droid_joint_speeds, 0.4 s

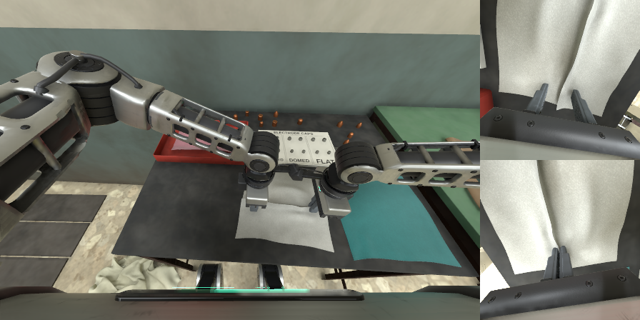R joints 79 61 -108 134 67 -75 -8, 287 -208 13, 0 0 -100, 100 -9 0, 2. L joints 89 5 -111 105 83 -70 7, 310 -41 18, 1 0 -100, -100 9 -1, 46. Torso joints 386. Base. Head 0 52. Camera 115 0 452, 61 0 -79, 0 -100 0

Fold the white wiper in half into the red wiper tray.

[0.00, 0.00, 0.00, 0.00, 0.00, 0.00, 0.00, 0.98, -0.04, -0.01, -0.02, -0.05, -0.03, 0.02, -0.04, 0.59, 0.000, 0.000, 0.000, 0.000, 0.00, 0.00]
